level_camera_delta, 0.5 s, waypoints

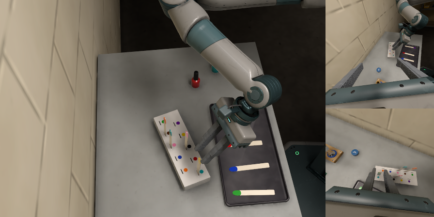R 76 982 480, -51 84 -20, -36 0 93, 30. L 137 769 182, -49 62 62, 81 5 59, 128. Camera 1144, -3 84 54, 100 4 0

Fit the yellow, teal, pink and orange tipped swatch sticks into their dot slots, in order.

R489546497501500498500 L500500500500500500500
